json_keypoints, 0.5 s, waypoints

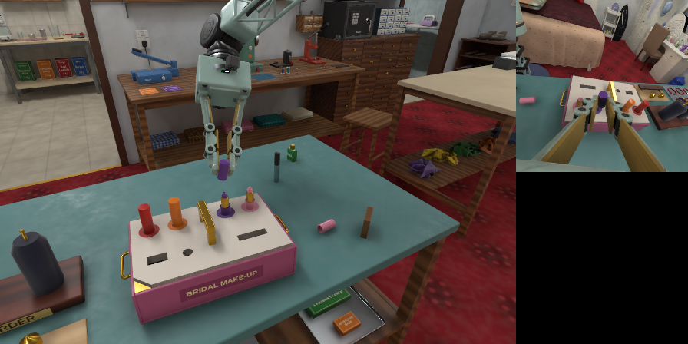R 755 541 174, -71 33 -62, 28 94 18, 20. Camera 228 739 478, 76 -41 -50, -47 -88 0
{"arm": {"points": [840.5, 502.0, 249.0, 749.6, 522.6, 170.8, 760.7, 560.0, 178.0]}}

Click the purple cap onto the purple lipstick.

{"arm": {"points": [821.6, 516.5, 235.3, 725.9, 537.2, 164.2, 737.3, 566.2, 164.2]}}
